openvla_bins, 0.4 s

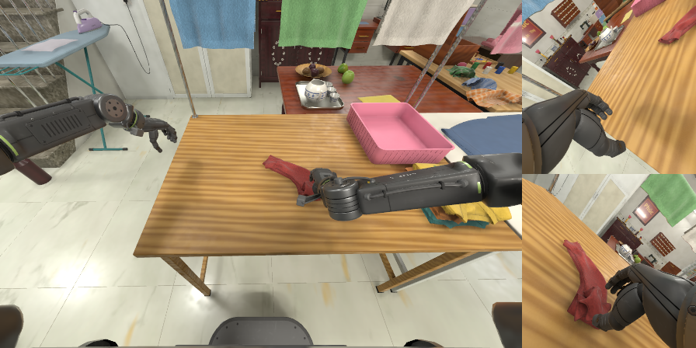R 163 42 588, 1 44 90, 7 -89 44, 45, tips 13 10 105, 18 69 106, 4 68 105, -10 68 102, -23 70 92. L -320 -100 644, 0 66 75, -50 65 -57, 46, tips 12 -10 105, 18 -69 105, 3 -69 105, -11 -69 102, -23 -71 92. Base. Head 0 48. Camera 1307, 0 -67 -75

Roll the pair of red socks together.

126 143 131 138 120 119 143 128 128 128 128 128 128 128 128 128 128 128 128 128 128 128 128 128 128 128 128 128 146 128 128 128 128 128 128 128 128 128 128 128 128 128 128 128 128 128 128 128 128
